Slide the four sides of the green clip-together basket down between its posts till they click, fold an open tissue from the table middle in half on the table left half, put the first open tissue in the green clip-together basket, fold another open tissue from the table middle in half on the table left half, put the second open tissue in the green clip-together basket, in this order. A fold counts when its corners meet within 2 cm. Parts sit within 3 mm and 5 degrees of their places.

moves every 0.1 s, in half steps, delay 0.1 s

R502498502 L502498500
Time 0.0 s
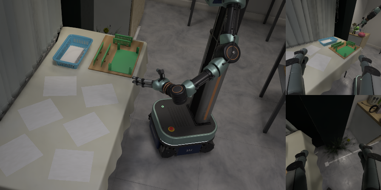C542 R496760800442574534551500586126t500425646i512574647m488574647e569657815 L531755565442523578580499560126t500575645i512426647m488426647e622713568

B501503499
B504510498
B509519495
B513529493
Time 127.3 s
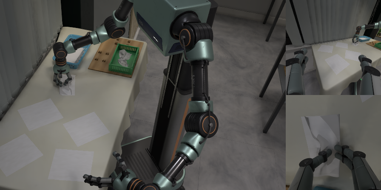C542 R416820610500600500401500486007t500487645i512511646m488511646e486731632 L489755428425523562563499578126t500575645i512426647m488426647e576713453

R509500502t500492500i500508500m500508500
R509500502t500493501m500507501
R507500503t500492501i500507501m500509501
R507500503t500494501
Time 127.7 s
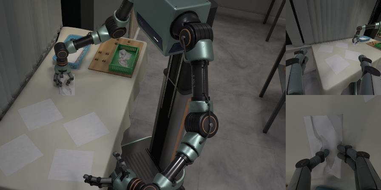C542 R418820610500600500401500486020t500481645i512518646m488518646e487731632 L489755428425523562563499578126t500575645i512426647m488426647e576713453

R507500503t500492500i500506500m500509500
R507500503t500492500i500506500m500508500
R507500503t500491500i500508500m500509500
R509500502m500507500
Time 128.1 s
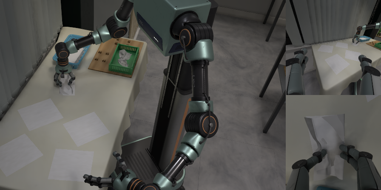C542 R419820610500600500401500486033t500474645i512523646m488525646e489731633 L489755428425523562563499578126t500575645i512426647m488426647e576713453

R509500502t500493500i500509500m500508500
R507500503t500497500m500507500
R507500503t500495500i500509500m500508500
R506500501t500497500i500505500m500506500
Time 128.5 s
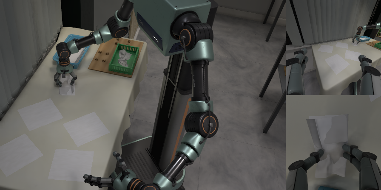C542 R420820610500600500401500486049t500467645i512531646m488533646e490731634 L489755428425523562563499578126t500575645i512426647m488426647e576713453

R506500501t500498500m500504500
R507500503t500500501i500500501m500500501
R509500502t500498501i500502501m500500501
R509500502t500498500
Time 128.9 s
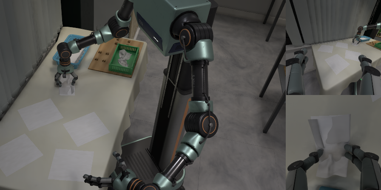C542 R421820611500600500401500486055t500465646i512535646m488537646e491731634 L488755428425523562563499578126t500575645i512426647m488426647e576713453

R509500502t500497500
hold
R503496504t500499500
R502484502
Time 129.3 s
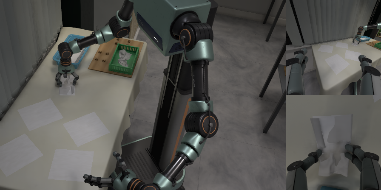C542 R422820611500600500401500486058t500462646i512537647m488537647e492731635 L489755428425523562563499578126t500575645i512426647m488426647e576713453

R500476502t500507500i500493500m500493500
R500476502t500512500i500488500m500488500
R500480500t500512500i500488500m500488500
R499476494t500511497i500491498m500491498
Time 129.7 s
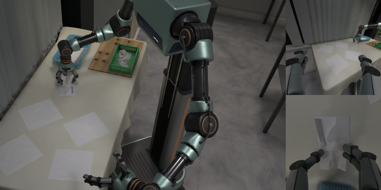C542 R422816611500600500401500486043t500470646i512529647m488529647e493731637 L489755428425523562563499578126t500575645i512426647m488426647e576713453

R498472488t500502500i500498500m500498500
R496472478t500507499i500494499m500494499
R494476471t500518494i500486496m500485496
R492480469t500502500i500498500m500498500
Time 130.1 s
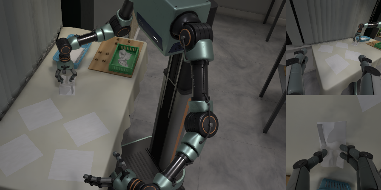C542 R422810607500600500401500486027t500478645i512522646m488522646e493731637 L489755428425523562563499578126t500575645i512426647m488426647e576713453

R493484473t500494502i500503501m500503501
R496488480m500507502
R498492490
hold
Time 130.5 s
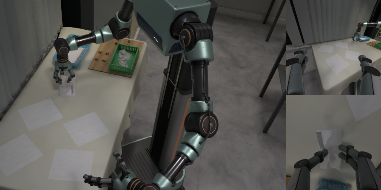C542 R420807602500600500401500486027t500477645i512521646m488521646e492732633 L488755428425523562563499578126t500575645i512426647m488426647e576713453

hold
R502500502
hold
hold
R502500502
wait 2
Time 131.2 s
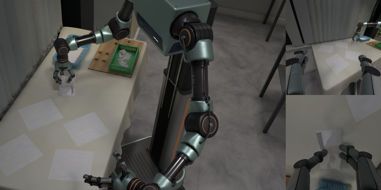C542 R420807602500600500401500486029t500476646i512522646m488522646e492732632 L489755428425523562563499578126t500575645i512426647m488426647e576713453

R503498504500506500500t500503500i500498500m500498500
R503500504500514500500t500505500i500496500m500496500
R505500507500522500500t500505500
R508502509500530500500t500505500i500496500m500496500
R508502509500536500500t500505500i500496500m500496500
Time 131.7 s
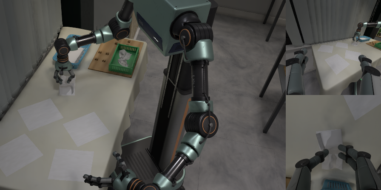C542 R421808602500600500400500495022t500480646i512519646m488519646e492732633 L489755428425523562563499578126t500575645i512426647m488426647e576713453

R508502509498536500500t500505500i500496500m500496500
R508504509498536500500t500505500i500496500m500496500
R508504511500536500500t500505500i500496500m500496500
R508504509500536500500t500503500i500496500m500496500
